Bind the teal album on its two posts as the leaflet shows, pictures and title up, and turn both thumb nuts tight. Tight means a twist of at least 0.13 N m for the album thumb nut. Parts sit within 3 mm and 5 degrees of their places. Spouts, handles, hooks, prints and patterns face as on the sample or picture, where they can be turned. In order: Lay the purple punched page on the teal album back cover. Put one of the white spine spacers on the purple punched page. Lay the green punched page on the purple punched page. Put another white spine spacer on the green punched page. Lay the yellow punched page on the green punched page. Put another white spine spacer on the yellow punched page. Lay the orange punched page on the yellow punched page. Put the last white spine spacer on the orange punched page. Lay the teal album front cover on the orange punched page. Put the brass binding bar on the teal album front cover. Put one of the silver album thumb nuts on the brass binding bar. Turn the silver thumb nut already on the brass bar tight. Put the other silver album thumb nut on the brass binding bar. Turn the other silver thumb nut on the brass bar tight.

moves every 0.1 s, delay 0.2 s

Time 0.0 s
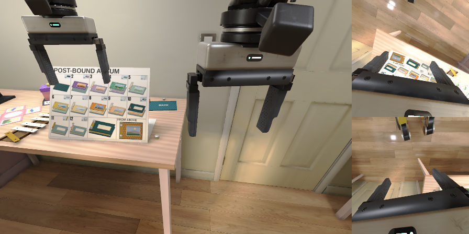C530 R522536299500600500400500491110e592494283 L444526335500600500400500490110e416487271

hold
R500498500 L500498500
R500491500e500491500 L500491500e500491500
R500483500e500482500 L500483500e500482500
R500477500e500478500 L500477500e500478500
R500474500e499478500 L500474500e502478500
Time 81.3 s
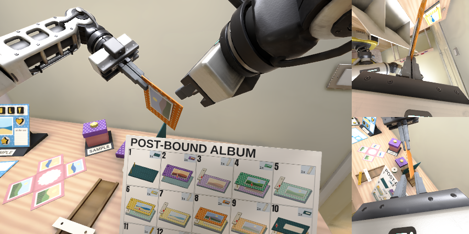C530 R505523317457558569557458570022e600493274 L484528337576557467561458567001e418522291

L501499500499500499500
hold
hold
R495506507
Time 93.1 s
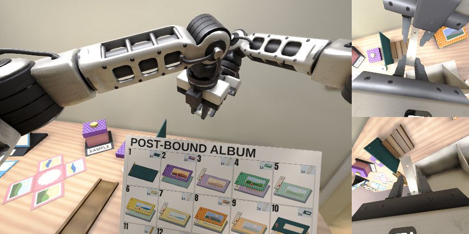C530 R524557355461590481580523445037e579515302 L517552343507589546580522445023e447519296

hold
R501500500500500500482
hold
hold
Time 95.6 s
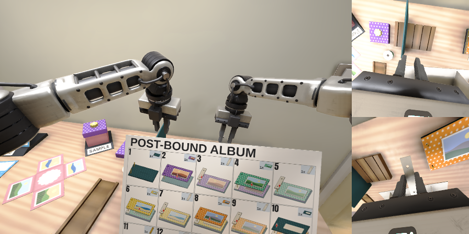C530 R548593359489599492598509482023e588526301 L487573351498597523596508473022e431531297

R515520502504493496500 L496503501
R508511501502496498500 L500501500500500500500
R503504501501499499500
hold
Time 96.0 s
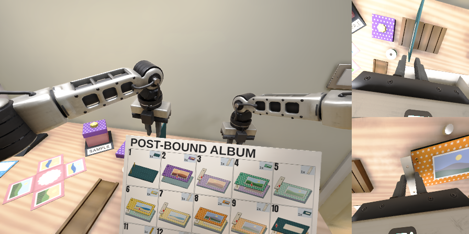C530 R558606360499600499600501496023e590530300 L481577353497598519598507480022e429533296

hold
hold
hold
R506500500 L498507502500500498500
R511500500 L496516504499500497500
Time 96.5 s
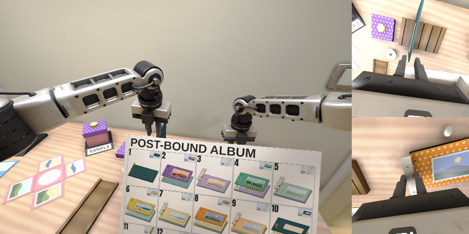C530 R559607361500600500600500497023e591530300 L482578353497598518598506479022e429533296

R513501500 L496522504
R510501500 L498523504500500499500
R506502500 L500520503
R502503500 L500514503
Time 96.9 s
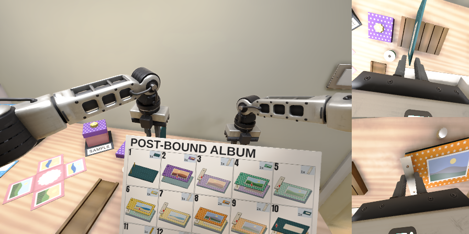C530 R562607361500600500600500497023e593530299 L481583354500598517598504479022e428537296

R500506500 L500507502
R500509500 L500502501500500500478
R500510500
R500510500
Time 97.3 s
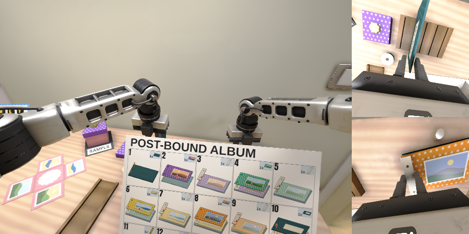C530 R564609361500600500600500497023e593531299 L480590356501598518598503479022e428540296

R500507500500501500500
hold
hold
hold
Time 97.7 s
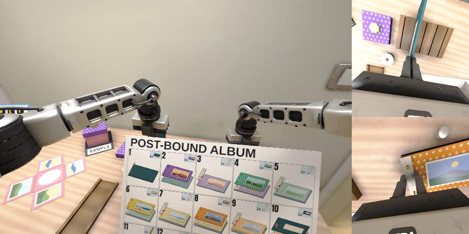C530 R564613361500600500600500497023e592533299 L481590356500598518598503479002e428540296

R500500500500500500510
R500500500500500500509
hold
hold
R499493500
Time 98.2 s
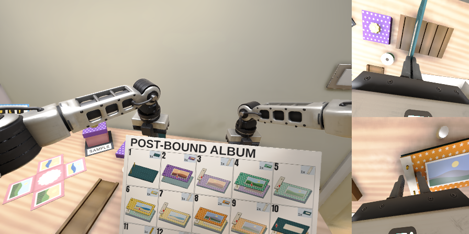C530 R564613361500600500600500496032e592533299 L481590356501598518598503479002e428540296

R498481499501499500500
R493470495504496500500 L500494500
R484463488508491499500 L500484499
R477461483511488500500 L501475498498497498500
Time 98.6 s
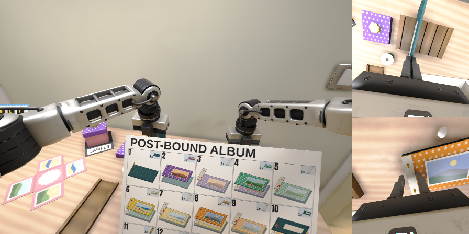C530 R563609360500600501600500497032e593531298 L481590356501598518598503479002e428540296

R475460481512487500500 L502472495495493494500
R475460482513487500500 L503473492493490491500
R474460482513487500500e510479485 L502475492491488490500
R474461482512487500490 L502476491490488489500
